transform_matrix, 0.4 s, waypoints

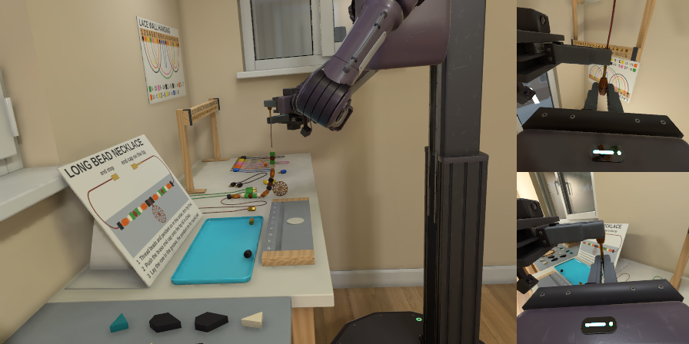R 396 -177 259, 71 70 0, 70 -71 -1, 4. L 396 -170 315, 71 -70 0, 70 71 0, 15. Base. Camera 305 1141 417, 11 -96 -24, -99 -9 -8
right matrix: 0.012 0.702 0.712 0.396 -0.006 -0.712 0.702 -0.177 1.000 -0.012 -0.005 0.259; gripper: 0.004
left matrix: -0.002 0.703 0.711 0.396 0.001 0.711 -0.703 -0.170 -1.000 -0.001 -0.002 0.315; gripper: 0.015
base: 0.000 0.000 0.000

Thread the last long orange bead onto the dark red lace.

right matrix: 0.012 0.702 0.712 0.395 -0.006 -0.712 0.702 -0.177 1.000 -0.013 -0.004 0.259; gripper: 0.000
left matrix: 0.006 0.703 0.711 0.396 0.003 0.711 -0.703 -0.170 -1.000 0.006 0.002 0.312; gripper: 0.021
